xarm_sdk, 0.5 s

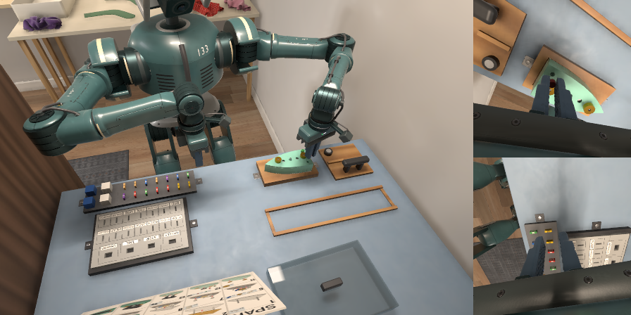R 360 -42 152, -1 -1 -100, 100 0 -1, 23. L 418 307 98, 0 0 -100, 17 -98 0, 9. Base. Camera 893 -123 743, -63 24 -74, 35 94 0
right.set_servo_cartesian([359.5, -42.0, 151.8, -179.6, 0.3, 90.0])
right.set_gripper_position(175)
left.set_servo_cartesian([417.7, 307.4, 98.5, 180.0, 0.2, 10.0])
left.set_gripper_position(72)
base.move(0.0, 0.0, 0.0)

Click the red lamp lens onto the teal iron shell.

right.set_servo_cartesian([359.4, -41.6, 151.7, -179.6, 0.3, 90.0])
left.set_servo_cartesian([418.2, 306.6, 86.5, 179.6, 0.4, 11.1])
left.set_gripper_position(3)
base.move(0.1, 0.1, 0.0)
